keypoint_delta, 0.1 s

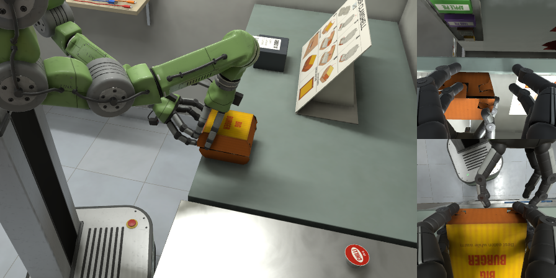R 21 695 805, -26 96 6, 23 0 97, 83, tips 18 -50 146, 18 49 147, -18 70 149, -18 -70 149. L 1 753 861, 86 47 -21, 24 0 97, 80, tips 18 48 146, 18 -48 146, -18 -48 146, -18 48 147. Base. Camera 1616, 2 68 73, 100 -3 0

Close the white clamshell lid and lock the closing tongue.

R500500500499500501499500501t500500500i500500500m500486504r500513504 L505499499502499504500499495t500500500i500500500m500500500r500500500 B500500500
